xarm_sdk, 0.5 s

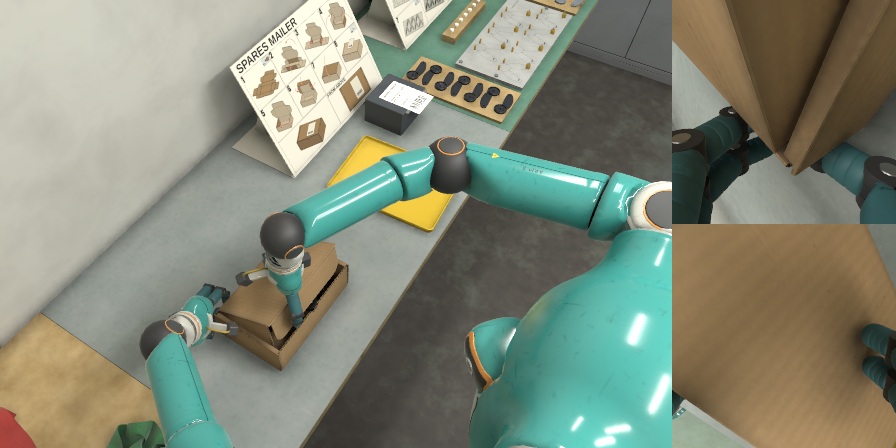R 530 56 905, 15 -9 -98, 85 -50 17, 102, tips 0 -59 145, 12 58 147, -12 61 146. L 642 131 845, 27 -66 -70, -26 65 -71, 8, tips 0 13 145, 12 -12 146, -12 -12 146. Base. Camera 96 469 1881, 37 -49 -79, -80 -60 -1
right.set_servo_cartesian([529.5, 55.9, 904.9, 170.0, 0.0, 59.2])
right.set_gripper_position(685)
right.move_thumb(0.0, -59.4, 145.5)
right.move_index(11.5, 58.1, 146.6)
right.move_middle(-11.5, 60.7, 145.8)
left.set_servo_cartesian([642.1, 131.1, 845.0, -134.8, 0.0, -158.0])
left.set_gripper_position(54)
left.move_thumb(0.0, 13.0, 145.2)
left.move_index(11.5, -11.9, 146.5)
left.move_middle(-11.5, -12.4, 146.3)
base.move(0.0, 0.0, 0.0)

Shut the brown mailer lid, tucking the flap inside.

right.set_servo_cartesian([528.1, 54.3, 898.6, 175.0, -0.2, 58.9])
right.set_gripper_position(574)
right.move_thumb(0.0, -53.5, 146.1)
right.move_index(11.5, 58.4, 146.6)
right.move_middle(-11.5, 52.7, 147.8)
left.set_servo_cartesian([642.9, 131.4, 845.6, -134.8, 0.0, -157.8])
left.set_gripper_position(55)
left.move_thumb(0.0, 13.2, 145.2)
left.move_middle(-11.5, -12.2, 146.3)
base.move(0.3, 0.0, 0.0)
